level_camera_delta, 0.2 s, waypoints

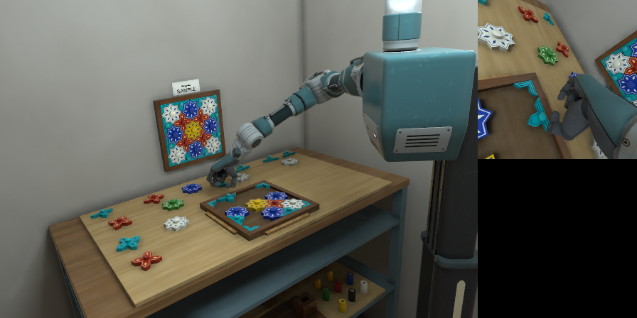R -99 521 1197, -3 100 1, -96 -3 27, 13, tips 17 27 107, 17 67 108, 6 43 70, -10 41 61, -21 39 55. Base. Camera 580, -3 33 94, 100 8 0

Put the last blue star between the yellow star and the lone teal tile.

R464497532499519499503t499498500i499502500m500500503r500499505l500500503 B500500500
